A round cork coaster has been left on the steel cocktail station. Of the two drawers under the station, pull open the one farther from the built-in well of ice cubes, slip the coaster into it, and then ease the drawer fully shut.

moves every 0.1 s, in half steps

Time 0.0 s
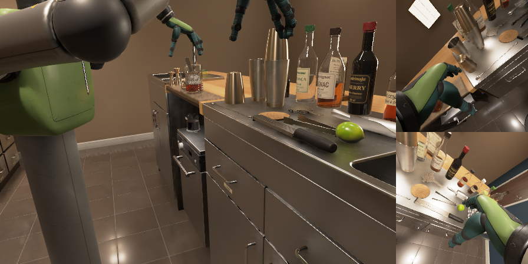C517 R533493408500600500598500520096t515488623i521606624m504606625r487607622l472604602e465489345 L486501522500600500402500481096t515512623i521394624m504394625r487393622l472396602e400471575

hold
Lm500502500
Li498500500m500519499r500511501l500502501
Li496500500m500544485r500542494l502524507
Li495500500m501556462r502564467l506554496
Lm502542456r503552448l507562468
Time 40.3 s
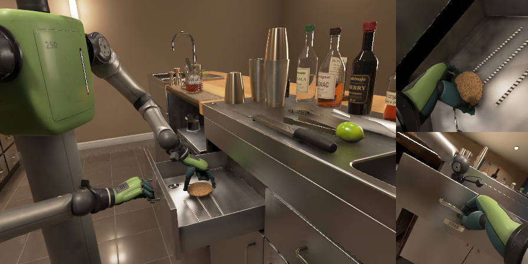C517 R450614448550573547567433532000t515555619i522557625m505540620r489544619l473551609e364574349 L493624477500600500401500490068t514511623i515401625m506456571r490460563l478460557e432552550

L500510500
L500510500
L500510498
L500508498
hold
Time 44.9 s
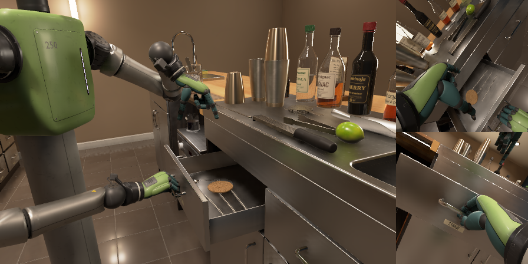C517 R473614456550572547568433529000t515554619i522557625m505539619r489544619l473550609e377579361 L495548454500600500401500510073t515513623i515394623m506456574r490460566l479461560e468539534

R596482531504504500500
R596480529504504500500m500499500e592502529
R594478529504504500500
R590476527504504500500
R579474522504504500500 L500500500
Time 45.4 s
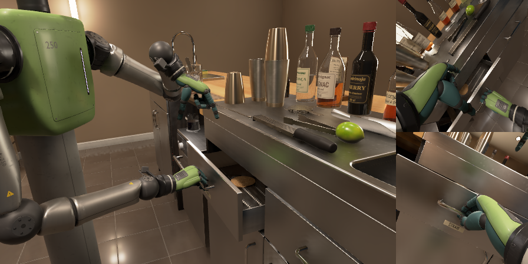C517 R496614464550572548570434527000t515553620i521556624m505539619r489544619l473551609e397581372 L495548454500600500401500511073t515513623i515394623m506456574r490460566l479461560e468538534

R563474517
R549474512504504498500
R539474509
R532474506502502498500
R530474506
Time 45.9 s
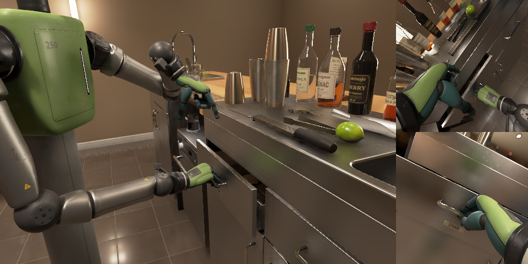C517 R505613467550572548571434526000t515552620i521555624m505538619r489544619l473551609e404580380 L496548454500600500401500511073t515513623i515394623m506456574r490460566l479461560e468539534

R528474506e535492495
R522474504
R518474503
R516474501
R518474501
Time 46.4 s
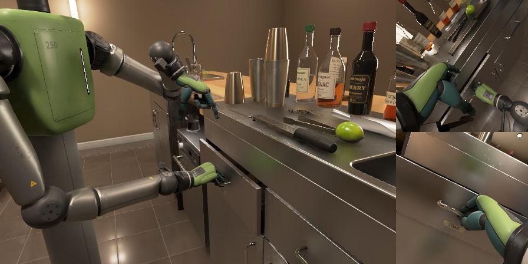C517 R509613469550572548571434526000t515552620i521555624m505538619r489544619l473551609e408579382 L496548454500600500401500511073t515513623i515394623m506456574r490460566l479461560e468539534

R518474503
R518474503
R518474503e527492488
R518474503e531490484
R516474501e529490482
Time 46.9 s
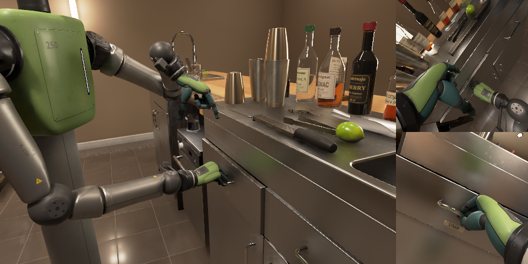C517 R512613470550572548571434526000t515552620i521555624m505538619r489544619l473551609e411578383 L496549455500600500401500511073t515513623i515394623m506456574r490460566l479461560e468539534

R512474501e523492484
hold
hold
hold
Rl500497499
hold
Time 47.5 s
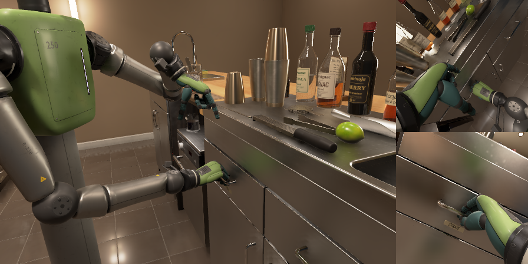C517 R513613470549572548571434526000t515552620i521555624m505539619r489544619l473552609e413577382 L496549455500600500401500511073t515513623i515394623m506456574r490460566l479461560e468539534

hold
L494498498
hold
L496498498
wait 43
Rt506528481i498481491
R496476496t503515492i499491496l500499500
